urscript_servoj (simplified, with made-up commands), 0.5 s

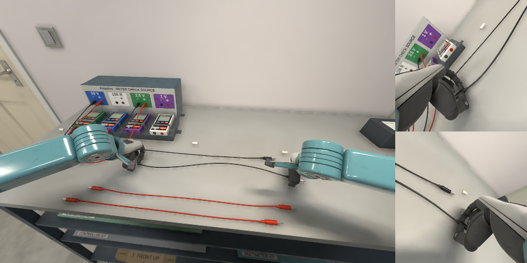R joints 93 53 -92 122 44 -94 94, 516 -263 -4, -3 -8 -100, 90 -44 1, 0, tips 17 36 105, 19 56 107, 7 44 66. L joints 72 60 -66 122 43 -77 54, 525 261 -3, 0 9 -100, -100 8 0, 0, tips 17 -36 105, 21 -56 108, 7 -44 67. Torso joints 215. Base. Head 6 38. Camera 193 9 422, 79 8 -61, 10 -100 0
right: servoj([1.6285, 0.9202, -1.6104, 2.1209, 0.7627, -1.6319, 1.6486])
right: rq_move(255)
right: set_thumb([0.017, 0.036, 0.105])
right: set_index([0.019, 0.056, 0.107])
right: set_middle([0.007, 0.044, 0.066])
left: servoj([1.2482, 1.0411, -1.1496, 2.1234, 0.7540, -1.3484, 0.9463])
left: rq_move(255)
left: set_thumb([0.017, -0.036, 0.105])
left: set_index([0.021, -0.056, 0.108])
left: set_middle([0.007, -0.044, 0.067])
set_torso([0.215])
set_base([0.000, 0.000, 0.0000])
set_head([0.0999, 0.6586])

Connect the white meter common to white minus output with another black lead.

right: servoj([1.7683, 0.9459, -1.4936, 2.1661, 0.9509, -1.7245, 1.5202])
right: set_thumb([0.020, 0.049, 0.098])
right: set_index([0.021, 0.043, 0.099])
right: set_middle([0.007, 0.045, 0.063])
left: servoj([1.4241, 1.0546, -1.0850, 2.1574, 0.9659, -1.4651, 0.8608])
left: rq_move(254)
left: set_thumb([0.020, -0.048, 0.099])
left: set_index([0.022, -0.042, 0.099])
left: set_middle([0.007, -0.045, 0.063])
set_torso([0.214])
